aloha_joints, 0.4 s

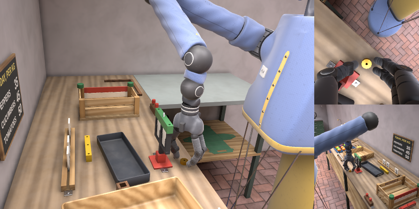R joints 113 2 -112 123 -60 8 70, 487 146 32, -1 1 -100, -76 65 1, 39, tips 0 -34 177, 15 28 178, -15 28 178. Torso joints 647. Base. Camera 681 945 560, -9 -92 -38, -100 8 6
[1.966, 0.027, -1.958, 2.151, -1.043, 0.137, 1.217, 0.26, 0.000, -0.034, 0.177, 0.015, 0.028, 0.178, -0.015, 0.028, 0.178, 0.647, 0.000, 0.000, 0.000]

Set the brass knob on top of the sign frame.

[1.954, 0.022, -1.972, 2.147, -1.036, 0.118, 1.214, 0.16, 0.000, -0.026, 0.177, 0.015, 0.020, 0.178, -0.015, 0.020, 0.178, 0.648, 0.000, 0.000, 0.000]
